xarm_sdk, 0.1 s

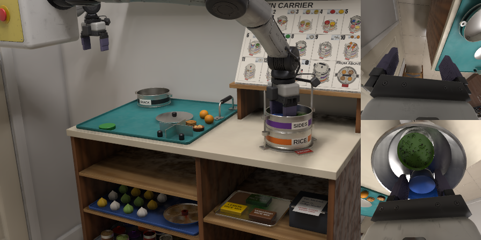R 440 -603 94, 0 0 -100, -53 -85 0, 59. L 560 299 238, 0 0 -100, 0 -100 0, 94. Base. Camera -860 -1215 532, 76 58 -29, 60 -80 -5
right.set_servo_cartesian([439.9, -602.9, 94.3, -179.8, 0.1, -32.2])
right.set_gripper_position(530)
left.set_servo_cartesian([559.7, 298.6, 237.9, 179.9, 0.0, 0.0])
left.set_gripper_position(850)
base.move(0.0, 0.0, 0.0)

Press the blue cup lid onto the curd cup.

right.set_servo_cartesian([439.0, -602.2, 95.3, -180.0, -0.1, -32.2])
right.set_gripper_position(439)
left.set_servo_cartesian([559.0, 299.7, 238.5, 179.9, 0.0, 0.0])
base.move(-0.1, 0.0, 0.0)
